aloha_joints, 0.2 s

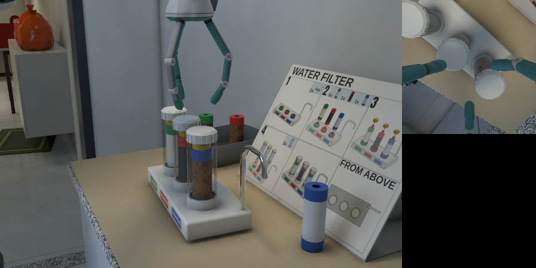R joints 149 61 -118 117 119 -96 131, 491 -314 237, 0 0 -100, 18 -98 0, 71, tips 0 -42 199, 36 20 199, -36 21 200. Torso joints 263. Base. Camera 235 -1075 409, 32 90 -29, 94 -34 -1
[2.605, 1.070, -2.064, 2.046, 2.080, -1.683, 2.289, 0.40, 0.000, -0.042, 0.199, 0.036, 0.020, 0.199, -0.036, 0.021, 0.200, 0.263, 0.000, 0.000, 0.000]

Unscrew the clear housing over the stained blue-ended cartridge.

[2.619, 1.101, -2.090, 2.032, 2.059, -1.706, 2.438, 0.40, 0.000, -0.042, 0.200, 0.037, 0.020, 0.199, -0.036, 0.021, 0.200, 0.263, 0.000, 0.000, 0.000]
